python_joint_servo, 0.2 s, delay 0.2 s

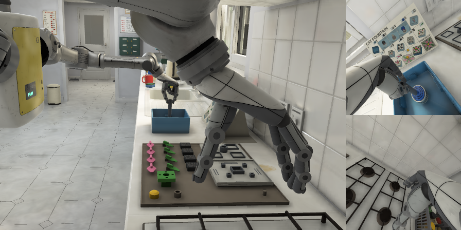R joints 66 108 -70 101 -88 48 -155, 547 -525 303, 0 0 -100, 98 -18 0, 104, tips 9 -10 133, 25 112 135, 6 113 135, -11 113 131. L joints 10 79 -12 92 71 -51 14, 595 651 148, 2 0 -100, -100 -5 -2, 3, tips 16 -36 134, 17 -63 135, 7 -48 68, -11 -46 61. Torso joints 850. Base. Camera 397 -886 479, 13 96 -25, 99 -13 3
right.servo_j([1.148, 1.890, -1.219, 1.762, -1.539, 0.843, -2.706])
right.gripper.move(0.104)
right.move_thumb(0.009, -0.010, 0.133)
right.move_index(0.025, 0.112, 0.135)
right.move_middle(0.006, 0.113, 0.135)
right.move_ring(-0.011, 0.113, 0.131)
left.servo_j([0.182, 1.376, -0.211, 1.609, 1.242, -0.885, 0.236])
left.gripper.move(0.003)
left.move_thumb(0.016, -0.036, 0.134)
left.move_index(0.017, -0.063, 0.135)
left.move_middle(0.007, -0.048, 0.068)
left.move_ring(-0.011, -0.046, 0.061)
torso.move(0.850)
base.move(0.000, 0.000, 0.000)

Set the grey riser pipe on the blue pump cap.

right.servo_j([1.148, 1.891, -1.219, 1.762, -1.538, 0.842, -2.707])
right.move_middle(0.007, 0.113, 0.135)
left.servo_j([0.173, 1.358, -0.219, 1.603, 1.223, -0.866, 0.235])
left.gripper.move(0.000)
left.move_thumb(0.017, -0.051, 0.129)
left.move_index(0.019, -0.047, 0.129)
left.move_middle(0.007, -0.049, 0.069)
left.move_ring(-0.011, -0.047, 0.060)
